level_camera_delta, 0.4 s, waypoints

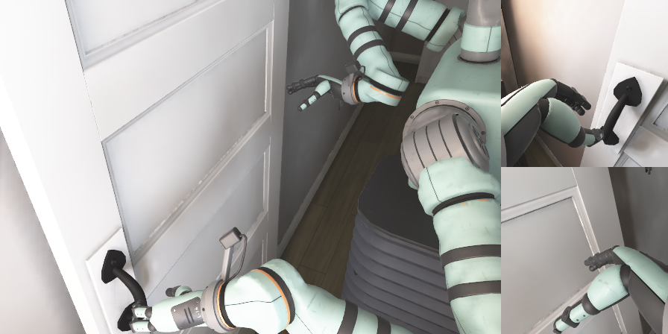R 104 439 871, -90 41 -14, -16 0 99, 81, tips 13 -10 103, 18 89 104, 3 90 105. L -140 522 379, -47 60 65, 81 0 58, 33, tips 13 -16 104, 18 -62 105, 3 -63 105. Camera 1515, 0 59 81, 100 0 0

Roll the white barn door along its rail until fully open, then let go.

R500500500500500500500 L482518510488498491502t500501500i500499500m500500500
